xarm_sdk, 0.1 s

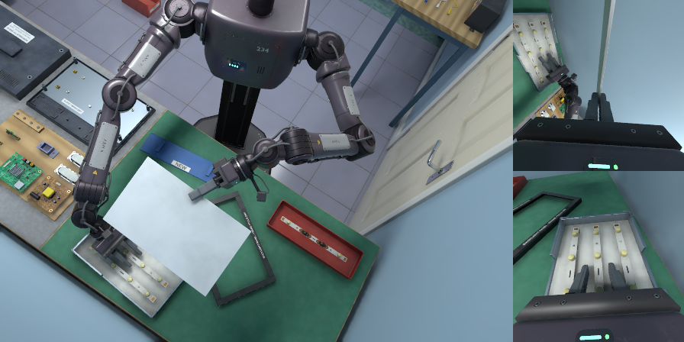R 731 -227 25, 36 70 -61, 89 -46 0, 36. L 615 -65 386, 58 -74 -35, 34 -17 92, 3. Base. Camera 953 -15 1331, -42 9 -90, -15 97 17
right.set_servo_cartesian([731.3, -227.2, 25.1, -179.6, -52.3, 62.2])
right.set_gripper_position(278)
left.set_servo_cartesian([615.4, -64.8, 386.1, 110.6, 9.1, 41.2])
left.set_gripper_position(20)
base.move(0.0, 0.0, 0.0)

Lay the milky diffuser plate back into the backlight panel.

right.set_servo_cartesian([730.9, -226.7, 26.3, -179.6, -52.2, 62.2])
left.set_servo_cartesian([615.8, -64.8, 386.1, 110.3, 9.0, 41.2])
left.set_gripper_position(0)
base.move(0.1, 0.1, 0.0)
